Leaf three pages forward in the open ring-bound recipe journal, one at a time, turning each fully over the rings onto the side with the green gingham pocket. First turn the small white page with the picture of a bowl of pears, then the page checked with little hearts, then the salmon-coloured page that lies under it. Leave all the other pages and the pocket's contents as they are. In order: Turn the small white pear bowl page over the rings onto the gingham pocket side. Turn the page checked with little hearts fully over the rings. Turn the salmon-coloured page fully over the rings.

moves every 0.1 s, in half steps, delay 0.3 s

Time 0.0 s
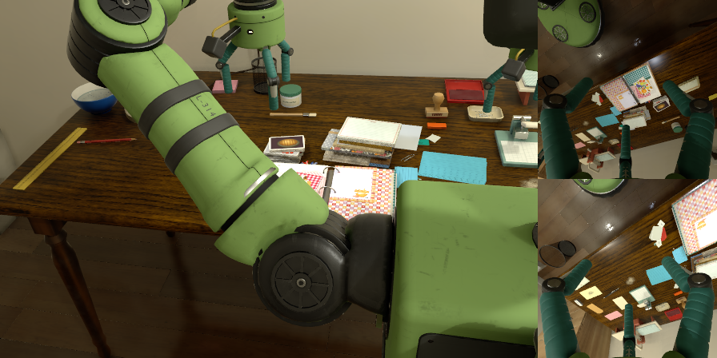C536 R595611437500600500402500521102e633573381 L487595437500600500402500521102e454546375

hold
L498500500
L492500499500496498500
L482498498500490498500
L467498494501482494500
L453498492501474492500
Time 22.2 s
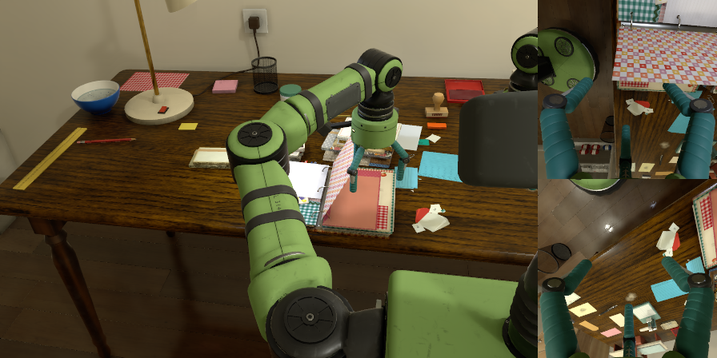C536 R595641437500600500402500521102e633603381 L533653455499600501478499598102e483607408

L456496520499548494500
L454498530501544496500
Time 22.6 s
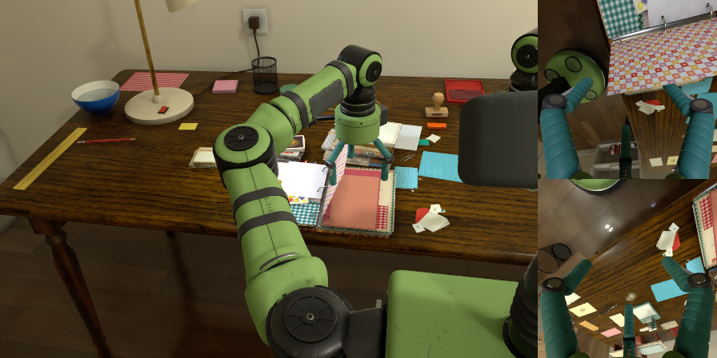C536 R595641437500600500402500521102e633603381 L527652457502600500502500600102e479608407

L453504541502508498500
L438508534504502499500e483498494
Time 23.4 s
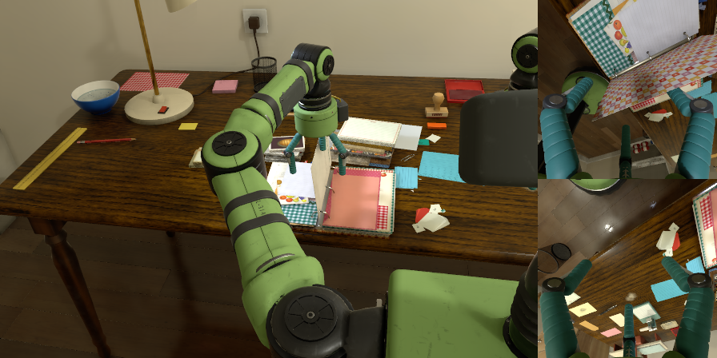C536 R595641437500600500402500521102e633603381 L507655468505600502520497598102e472611405

L445582511511500494500
L461578507509500495500
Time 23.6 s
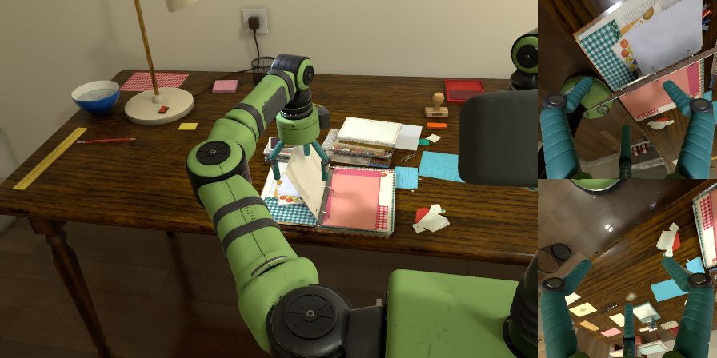C536 R595641437500600500402500521102e633603381 L500660469507600505520493598102e466614403

L474568505
L484554502e487518492
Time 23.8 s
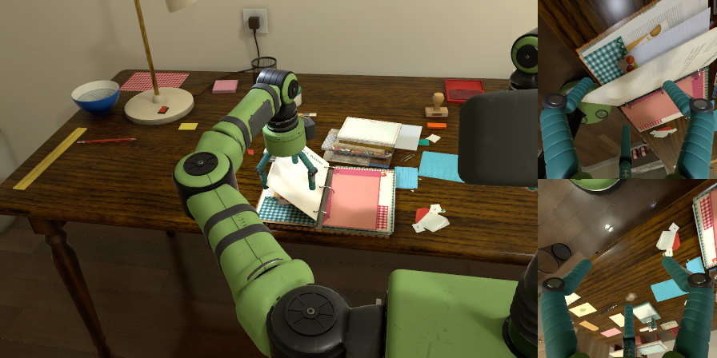C536 R595641437500600500402500521102e633603381 L494667471508599509520490598102e462618401

L490538501
L492522501
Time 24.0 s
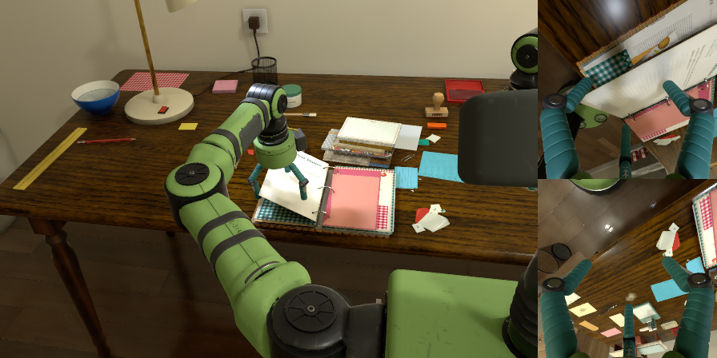C536 R595641437500600500402500521102e633603381 L491673471510599511519487597102e460621399

L490508503
L488502502
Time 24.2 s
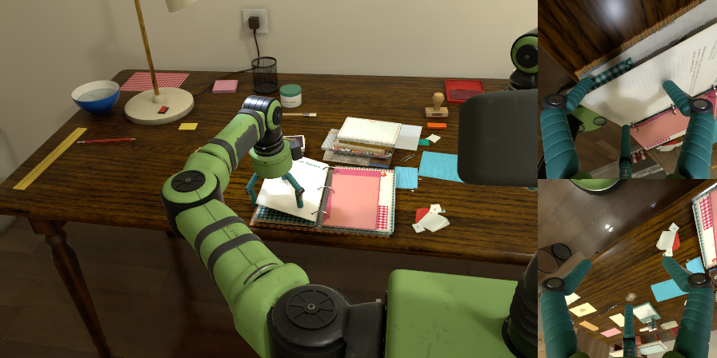C536 R595641437500600500402500521102e633603381 L489678472510599512519486597102e459622399

L490498501
L492496501
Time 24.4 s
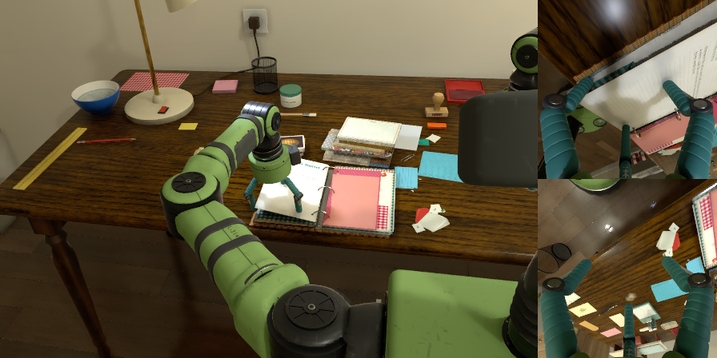C536 R595641437500600500402500521102e633603381 L489680472510599512519486597102e459622399

L498488500500496500500
L502480500500490500500
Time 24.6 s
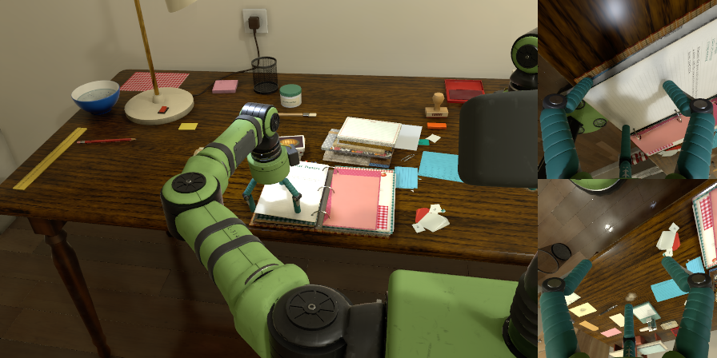C536 R595641437500600500402500521102e633603381 L488680472510599512519486597102e459622399

L516472498498482500500
L532468496496472499500
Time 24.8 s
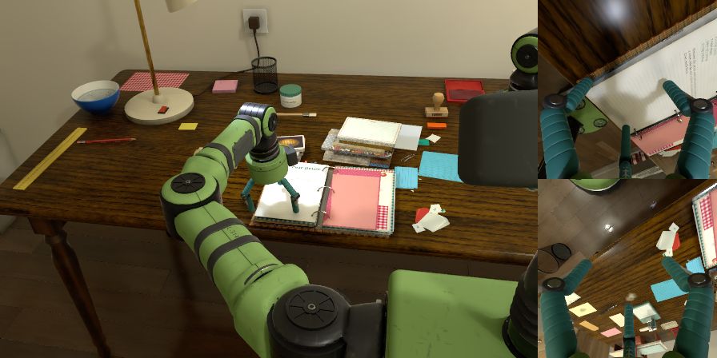C536 R595641437500600500402500521102e633603381 L487679472510599512519486597102e459622399

L552466495494464499500
L566470493492456499500
